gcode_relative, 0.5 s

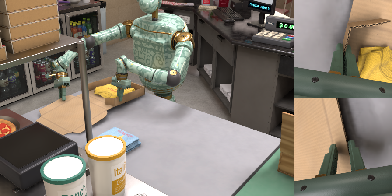R 722 -146 897, 36 42 -83, 1 -89 -45, 22. L 511 124 912, 18 2 -98, 9 -100 0, 3. Base. Camera 1730 1556 1810, -64 -64 -43, -70 71 -1

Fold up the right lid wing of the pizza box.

T1 G91 G1 X0.9 Y4.3 Z-3.2 A-14.7 B-0.4 C0.1 S18.5
T2 G91 G1 X2.0 Y0.0 Z-8.0 A0.1 B2.2 C0.0 S4.8
